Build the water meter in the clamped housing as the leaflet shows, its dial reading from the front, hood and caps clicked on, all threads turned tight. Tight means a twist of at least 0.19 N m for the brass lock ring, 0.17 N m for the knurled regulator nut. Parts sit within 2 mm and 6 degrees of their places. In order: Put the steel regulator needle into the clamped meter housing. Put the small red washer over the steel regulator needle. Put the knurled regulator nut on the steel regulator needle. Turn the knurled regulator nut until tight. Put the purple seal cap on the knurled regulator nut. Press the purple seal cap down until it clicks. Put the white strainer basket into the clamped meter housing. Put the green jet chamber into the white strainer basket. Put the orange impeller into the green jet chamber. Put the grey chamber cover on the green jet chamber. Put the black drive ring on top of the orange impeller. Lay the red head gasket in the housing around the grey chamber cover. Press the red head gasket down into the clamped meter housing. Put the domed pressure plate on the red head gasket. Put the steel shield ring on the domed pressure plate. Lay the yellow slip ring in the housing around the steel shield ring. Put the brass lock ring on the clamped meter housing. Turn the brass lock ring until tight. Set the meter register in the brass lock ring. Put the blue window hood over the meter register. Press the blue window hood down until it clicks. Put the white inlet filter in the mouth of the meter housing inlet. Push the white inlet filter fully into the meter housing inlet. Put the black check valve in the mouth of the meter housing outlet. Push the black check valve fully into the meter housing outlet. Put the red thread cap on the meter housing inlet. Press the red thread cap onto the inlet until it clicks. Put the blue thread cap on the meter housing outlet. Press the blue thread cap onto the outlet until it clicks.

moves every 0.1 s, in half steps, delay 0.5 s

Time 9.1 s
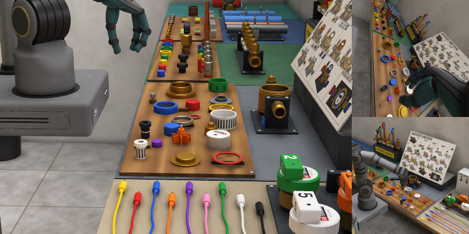C519 R479557525500600499580500560025t513520605i520557606m505557605e422485571

R515554603500446500500i500501500
R515554601500446500500t500499500
R515554601500446500500
R515554601502446500500
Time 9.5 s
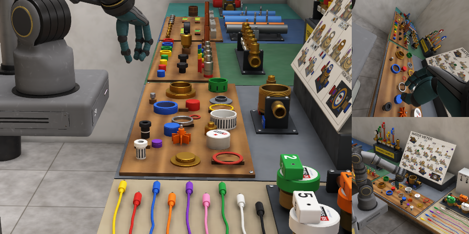C519 R481566541500600500560500580019t513524604i520555605m505555605e421486571

R515554603502446500500
R515554603502446500500
R515554603500446500500
R515554601500446500500
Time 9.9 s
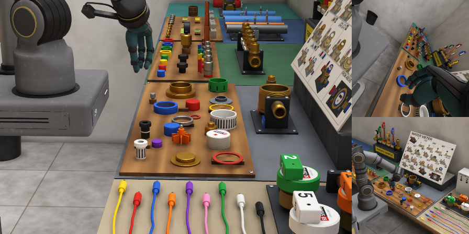C519 R483574557500600499535500594022t513522605i520557606m505556605e423485570

R515554601500448500500
R513550593502452500500
R512542581502458500500
R507528554
